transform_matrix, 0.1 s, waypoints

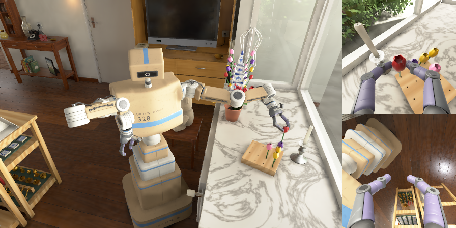R 245 -207 236, -15 -5 -99, 62 -78 -5, 36, tips 0 -27 146, 0 26 147. L 437 731 223, 82 5 -57, 6 -100 1, 26, tips 0 22 146, 0 -20 146. Base. Camera 1205 -324 1110, -77 30 -56, 38 92 -2
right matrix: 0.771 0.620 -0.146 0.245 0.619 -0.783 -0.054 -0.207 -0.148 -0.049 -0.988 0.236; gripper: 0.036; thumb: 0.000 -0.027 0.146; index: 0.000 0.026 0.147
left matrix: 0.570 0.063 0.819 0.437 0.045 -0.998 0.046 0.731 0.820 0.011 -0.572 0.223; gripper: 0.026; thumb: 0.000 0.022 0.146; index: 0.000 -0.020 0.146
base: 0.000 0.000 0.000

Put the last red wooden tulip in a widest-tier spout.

right matrix: 0.772 0.619 -0.143 0.245 0.619 -0.784 -0.052 -0.207 -0.144 -0.049 -0.988 0.236; thumb: 0.000 -0.028 0.146
left matrix: 0.512 0.270 0.815 0.430 0.173 -0.962 0.210 0.731 0.841 0.034 -0.540 0.250; gripper: 0.011; thumb: 0.000 0.012 0.142; index: 0.000 -0.005 0.141
